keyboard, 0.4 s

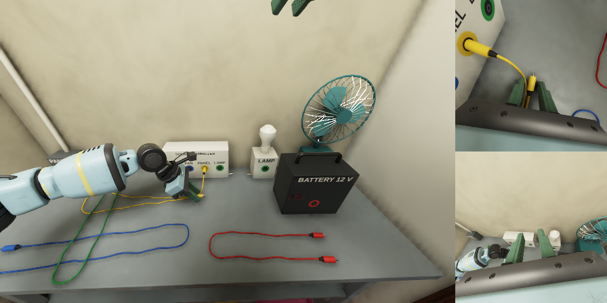R 95 -65 321, -27 52 81, 95 0 31, 28. L -111 425 371, 50 86 10, 18 1 -98, 28. Base. Camera 1291, 0 54 84, 100 0 0

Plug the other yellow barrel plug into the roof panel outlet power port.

L> x28
